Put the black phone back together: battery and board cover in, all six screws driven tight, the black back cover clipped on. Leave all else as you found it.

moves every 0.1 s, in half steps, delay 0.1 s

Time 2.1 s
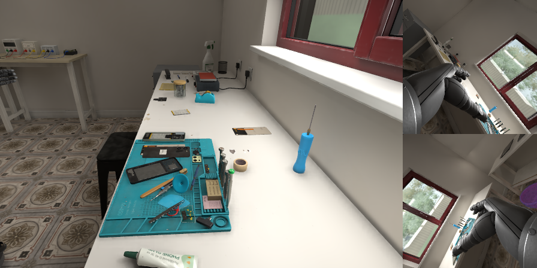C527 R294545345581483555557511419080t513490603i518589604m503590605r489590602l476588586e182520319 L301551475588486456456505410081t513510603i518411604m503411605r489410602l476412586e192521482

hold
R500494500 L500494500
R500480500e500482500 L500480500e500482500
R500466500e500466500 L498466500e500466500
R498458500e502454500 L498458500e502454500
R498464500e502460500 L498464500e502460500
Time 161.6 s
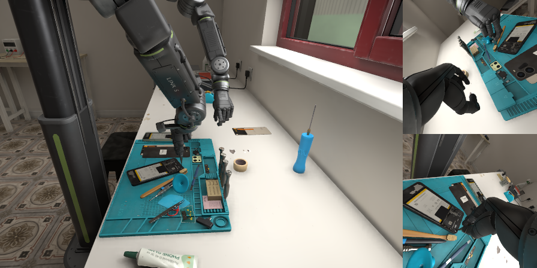C527 R484588398505600499471502596001t513530605i519540605m505547605r492535552l482533547e466483341 L515582437494600500481499598014t514479591i514441592m505463563r492467555l482467550e488483501

R499500504500562498500t498504499
R497500506500562498500
R497500506500562500500
R499498506500562500500
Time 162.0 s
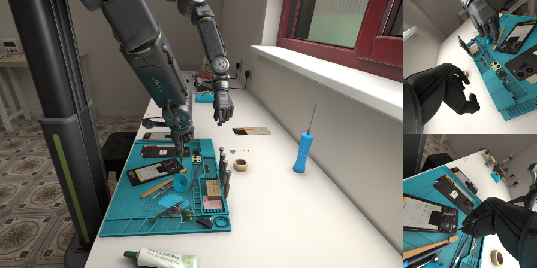C527 R484588398505600497506503600001t512530605i519540605m505547605r492535552l482533547e466481340 L515582437494600500481499598014t514479591i514441592m505463563r492467555l482467550e488483501

R499498506500562500500e525488510
R501498504500562500500
R500500502500562500500
R500500502500562500500
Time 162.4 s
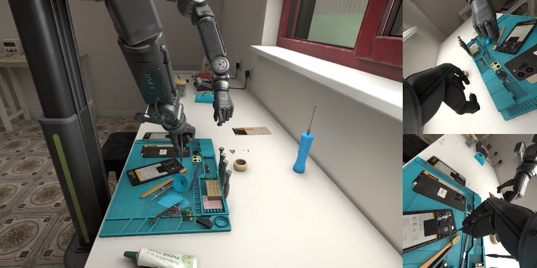C527 R485588399503600496539502592001t512530605i519539605m505547606r492535552l482533547e469480341 L515582437494600500481499598014t514479591i514441592m505463563r492467555l482467550e488483501

R500500502498562500500
R500500502498562500500
R500500502498562500500
R499500504500562498500
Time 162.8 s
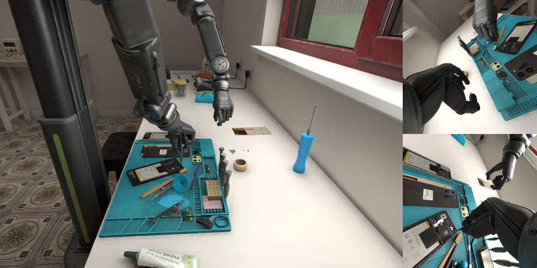C527 R485588399501600495569503573001t512530605i519539605m505547605r492535552l482533547e468482342 L515582437495600500481499598014t514479591i514441592m505463563r492467555l482467550e488483501

R499500504500562500500t500504499
R499500504500562500500
R502500502500562500500
R500500502498562500500
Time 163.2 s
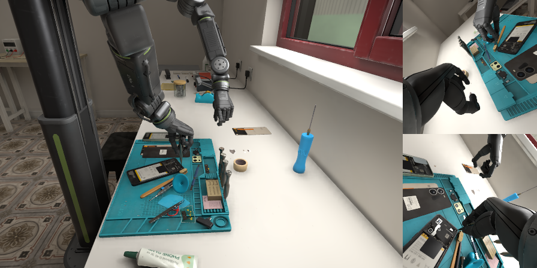C527 R485588399499600495589503545001t512530605i519539605m505547605r492535552l482533547e466486343 L515582437494600500481499598014t514479591i514441592m505463563r492467555l482467550e488483501

R502498502498562498500
R501498506500560498500e478536513
R501500506500556500500e427554499
R499500504500552500500e388568492
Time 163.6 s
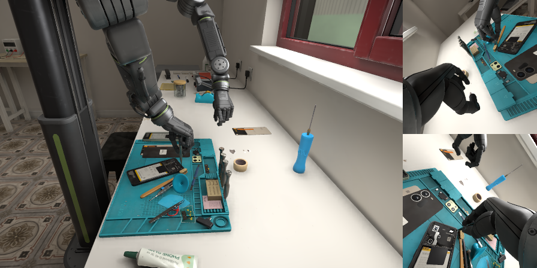C527 R486588400498600496599502512001t512530605i519539605m505547605r492535552l482533547e462492345 L515582437494600500481499598014t514479591i514441592m505463563r492467555l482467550e488483501

R501500496498552500500e369572498
R502500490498556498500e378570513
R502500490498550498500e405556522
R499500494498534500500e442536519
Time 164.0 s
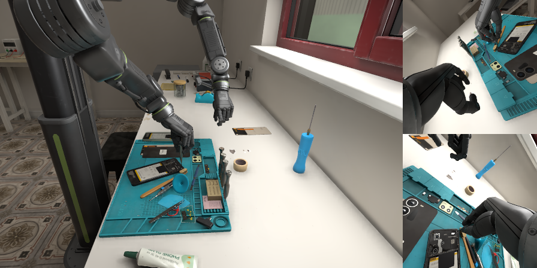C527 R486588400496600496598503482001t512530605i519539605m505547605r492535552l482533547e443503346 L515582437495600500481499598014t514479591i514441592m505463563r492467555l482467550e488483501

hold
hold
R500500500500502498500
hold
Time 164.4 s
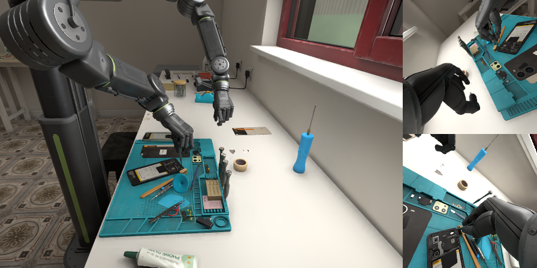C527 R486588399496600496596503472001t512530605i519539605m505547605r492535552l482533547e440505347 L515582437494600500481499598014t514479591i514441592m505463563r492467555l482467550e488483501

hold
hold
R498496502
R498492502
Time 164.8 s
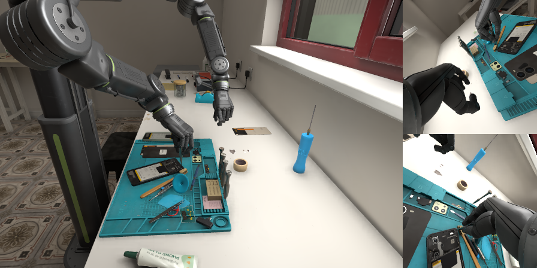C527 R486588399496600496596502471001t512530605i519539605m505547605r492535552l482533547e440505347 L515582437494600500481499598014t514479591i514441592m505463563r492467555l482467550e488483501

R498488502e494500499
R498486502500498500500e490498496
R498488502500484500500t501504499e494492489
R498492502500466500500
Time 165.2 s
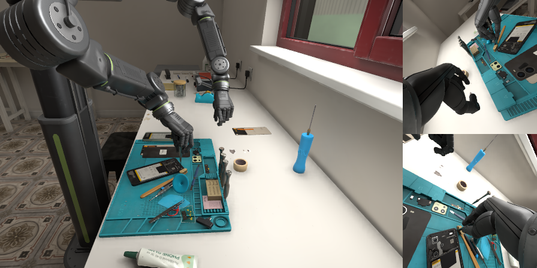C527 R486586399496600496596503473001t512530605i519539605m505547606r492535552l482533547e438504346 L515582437494600500481499598014t514479591i514441592m505463563r492467555l482467550e488483501

R495496503500450500500
R496498501500440500500
R496498501500432500500
R494498501500426500500
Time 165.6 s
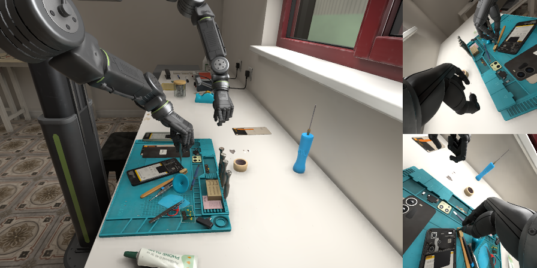C527 R486586399497600495600503503001t513530605i519540605m505547606r492535552l482533547e440499341 L515582437494600500481499598014t514479591i514441592m505463563r492467555l482467550e488483501

R494498501500416500500
R494500501500406500500
R494500501500396500500e557444475
R494498501502386500500
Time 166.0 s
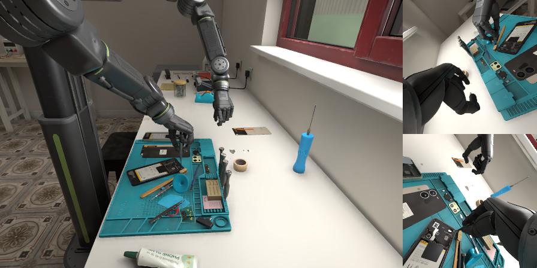C527 R485586399500600494586503551001t513530605i519540605m505547606r492535552l482533547e445492337 L515582437495600500481499598014t514479591i514441592m505463563r492467555l482467550e488483501

R494498497502378500500
R493498493502372500500
R496498489500368500500
R496496489500364500500e605452541
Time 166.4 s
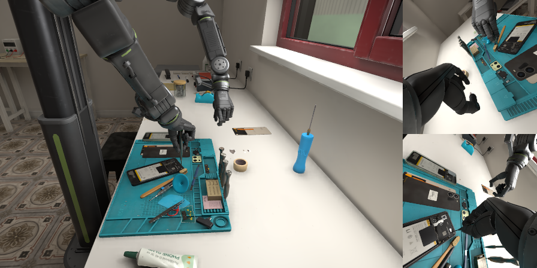C527 R484586400505600497534501594001t513530605i519540605m505547606r492535552l482533547e462482337 L515582437494600500481499598014t514479591i514441592m505463563r492467555l482467550e488483501

R498496488498362502500e576476542
R496500485493364503500
R499504484492368501500
R500502488496374501500
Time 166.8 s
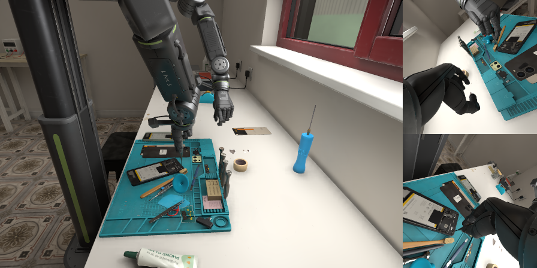C527 R484586398506600501460502592001t513530605i519540605m505547606r492535552l482533547e472479344 L515582437494600500481499598014t514479591i514441592m505463563r492467555l482467550e488483501

R503500492498382502500e553510561
R505498497498390502500t499504498m500498499e553506563
R504498499498400500500
R504498501498410500500
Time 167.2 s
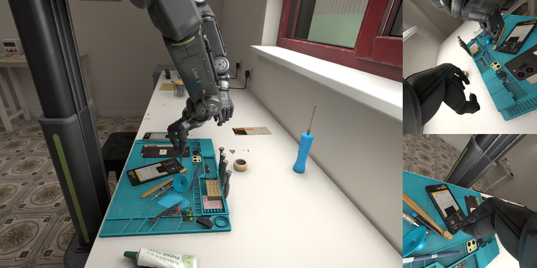C527 R485586397504600503414502551001t513530604i519540605m505547606r492535552l482533547e480481352 L515582437494600500481499598014t514479591i514441592m505463563r492467555l482467550e488483501

R504498501498420500500e527510547
R502498502498428500500
R502500502500436500500
R502500502500444500500e510512528
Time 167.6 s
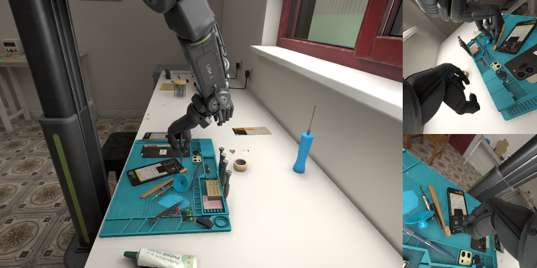C527 R485586397503600505401502511001t513530604i519540605m505547606r492535552l482533547e484482359 L515582437494600500481499598014t514479591i514441592m505463563r492467555l482467550e488483501

R502498502500462500500
R500498502
hold
hold
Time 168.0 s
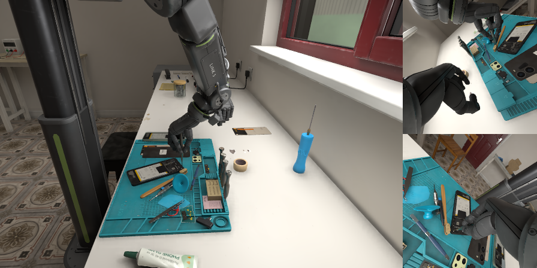C527 R486586397502600505400502494001t513530604i519540605m505547606r492535552l482533547e485483361 L515582437494600500481499598014t514479591i514441592m505463563r492467555l482467550e488483501

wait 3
R498498502504500501500
R498500500508498503500
R498500500511498506500
R498500500513498506500
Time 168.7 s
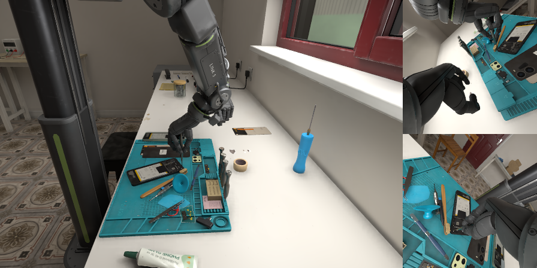C527 R486586397501600508400501494001t513530604i519540605m505547606r492535552l482533547e484483360 L515582437494600500481499598014t514479591i514441592m505463563r492467555l482467550e488483501

R500502500
hold
R498504502502500500500
hold
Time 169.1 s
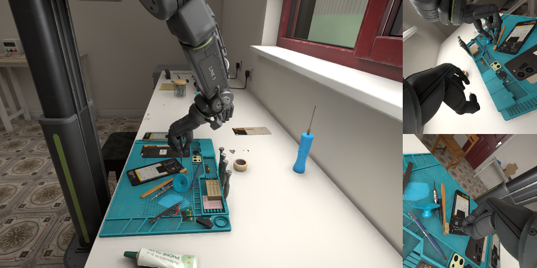C527 R486586396498599513400499493001t513530604i519540605m505547606r492535552l482533547e483484360 L515582437494600500481499598014t514479591i514441592m505463563r492467555l482467550e488483501

R498502502
hold
hold
hold
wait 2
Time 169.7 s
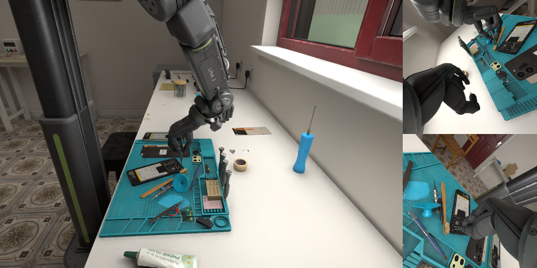C527 R486587396499599513400499494001t513530604i519540605m505547606r492535552l482533547e483485360 L515582437494600500481499598014t514479591i514441592m505463563r492467555l482467550e488483501

hold
Rt499503500m500496499
hold
R498500502
R498502502
R498504502
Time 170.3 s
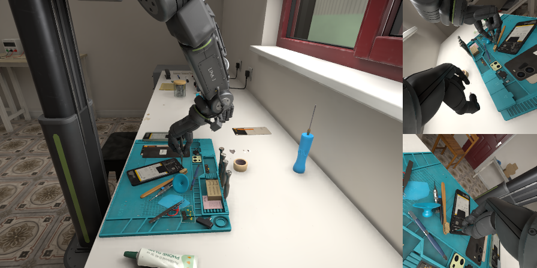C527 R486587396499599513400499494001t513529605i519539605m506547606r492535552l482533547e483485360 L515582437494600500481499598014t514479591i514441592m505463563r492467555l482467550e488483501

hold
R498502502
hold
hold
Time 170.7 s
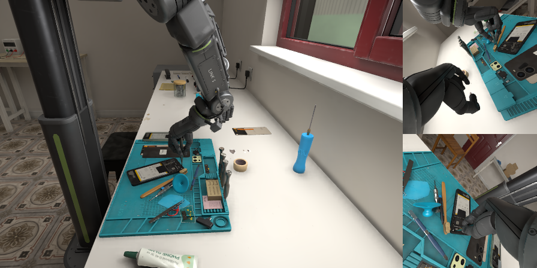C527 R486588397499599513400499494001t513529605i519539605m506547606r492535552l482533547e483485360 L515582437494600500481499598014t514479591i514441592m505463563r492467555l482467550e488483501

hold
hold
Rt500504499
hold
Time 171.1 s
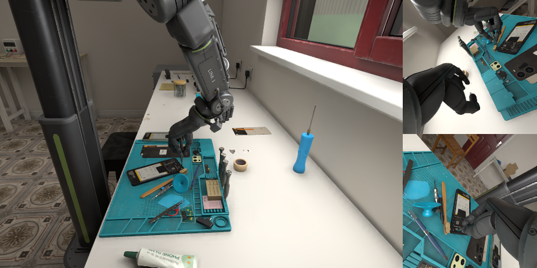C527 R486588397499599513400499494001t513529605i519539605m506547606r492535552l482533547e483485360 L515582437494600500481499598014t514479591i514441592m505463563r492467555l482467550e488483501

hold
R498496502
R498494502
R498490502
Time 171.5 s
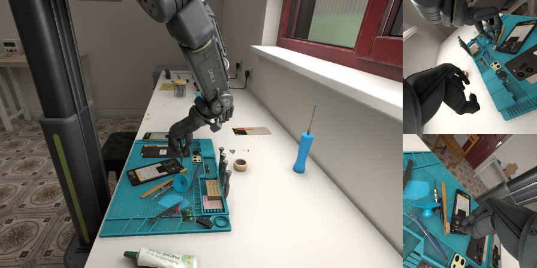C527 R486588397499599513400499494001t513529605i519539605m506547606r492535552l482533547e483485360 L515582437494600500481499598014t514479591i514441592m505463563r492467555l482467550e488483501

R496490501
hold
R496498501
hold
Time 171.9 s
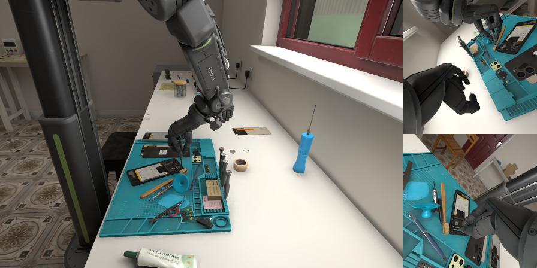C527 R485587397499599513400499493001t513529605i519539605m506547606r492535552l482533547e483484360 L515582437494600500481499598014t514479591i514441592m505463563r492467555l482467550e488483501

hold
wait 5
R500498502496500499500
R502498502492500501500
R502500502492500501500
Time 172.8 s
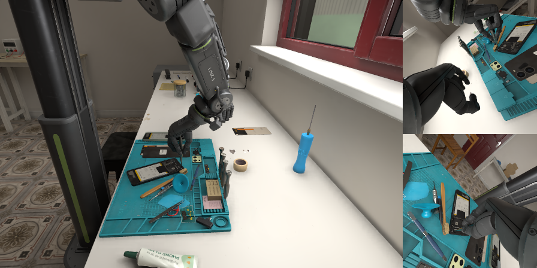C527 R485587397499599511400499494001t513529605i519539605m506547606r492535552l482533547e483485360 L515582437494600500481499598014t514479591i514441592m505463563r492467555l482467550e488483501

R500500502
hold
R496500501
R498502502
R498502502
